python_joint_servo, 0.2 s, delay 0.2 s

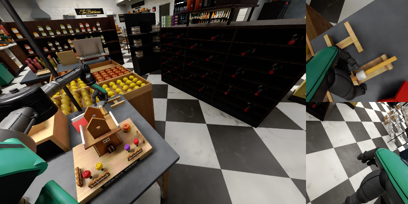R joints 84 135 -44 132 97 -79 43, 278 -487 293, 1 0 -100, 78 -62 1, 96, tips 15 -12 123, 21 106 124, 4 106 125, -13 107 122, -28 104 102. L joints 88 64 -78 39 98 -89 -49, 469 595 52, -49 6 -87, -77 42 47, 21, tips 15 -21 124, 15 -72 125, 7 -43 74, -10 -40 66, -22 -39 60. Torso joints 211. Base. Head 25 30. Camera 154 38 452, 70 37 -62, 42 -91 -7
right.servo_j([1.472, 2.363, -0.776, 2.304, 1.692, -1.387, 0.751])
right.gripper.move(0.096)
right.move_thumb(0.015, -0.012, 0.123)
right.move_index(0.021, 0.106, 0.124)
right.move_middle(0.004, 0.106, 0.125)
right.move_ring(-0.013, 0.107, 0.122)
right.move_little(-0.028, 0.104, 0.102)
left.servo_j([1.544, 1.125, -1.358, 0.682, 1.708, -1.558, -0.858])
left.gripper.move(0.021)
left.move_thumb(0.015, -0.021, 0.124)
left.move_index(0.015, -0.072, 0.125)
left.move_middle(0.007, -0.043, 0.074)
left.move_ring(-0.010, -0.040, 0.066)
left.move_little(-0.022, -0.039, 0.060)
torso.move(0.211)
base.move(0.000, 0.000, 0.000)
head.move(0.435, 0.517)

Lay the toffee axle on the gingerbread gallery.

left.servo_j([1.498, 1.108, -1.354, 0.663, 1.714, -1.519, -0.877])
left.gripper.move(0.011)
left.move_thumb(0.015, -0.028, 0.124)
left.move_index(0.015, -0.065, 0.125)
left.move_little(-0.021, -0.039, 0.060)
